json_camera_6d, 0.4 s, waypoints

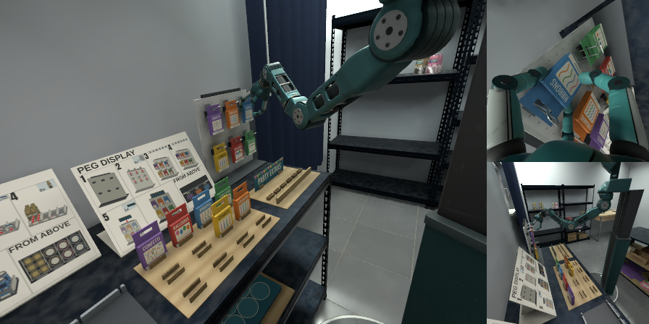R 35 -255 1072, -41 63 66, -18 65 -74, 64, tips 0 -45 152, 25 14 149, -41 23 152. Base. Camera 462, -11 -92 -37
{"arm": {"position": [0.035, -0.255, 1.072], "rotation": [0.896, 0.419, 0.149, -0.182, 0.652, -0.736], "gripper": 0.064, "thumb": [0.000, -0.045, 0.152], "index": [0.025, 0.014, 0.149], "middle": [-0.041, 0.023, 0.152]}, "base": [0.000, 0.000, 0.000]}

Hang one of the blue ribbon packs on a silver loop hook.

{"arm": {"position": [0.035, -0.254, 1.072], "rotation": [0.895, 0.420, 0.149, -0.183, 0.652, -0.735], "gripper": 0.062, "thumb": [0.000, -0.045, 0.152], "index": [0.024, 0.014, 0.149], "middle": [-0.041, 0.024, 0.152]}, "base": [0.000, 0.000, 0.000]}
